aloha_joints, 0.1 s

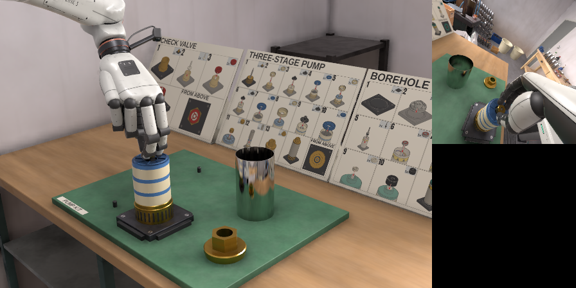R joints -27 25 86 -66 118 97, 565 134 191, 1 0 -100, -27 -96 0, 17, tips 21 48 175, 34 87 177, 8 86 177, -15 61 80, -31 59 72. Torso joints 484. Base. Camera -61 -712 594, 65 67 -36, 71 -71 -4
[-0.477, 0.432, 1.496, -1.155, 2.053, 1.691, 0.12, 0.021, 0.048, 0.175, 0.034, 0.087, 0.177, 0.008, 0.086, 0.177, -0.015, 0.061, 0.080, -0.031, 0.059, 0.072, 0.484, 0.000, 0.000, 0.000]

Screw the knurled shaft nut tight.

[-0.418, 0.547, 1.323, -1.172, 2.322, 1.766, 0.01, 0.025, 0.061, 0.172, 0.032, 0.080, 0.176, 0.008, 0.081, 0.175, -0.015, 0.061, 0.079, -0.030, 0.059, 0.073, 0.484, 0.000, 0.000, 0.000]
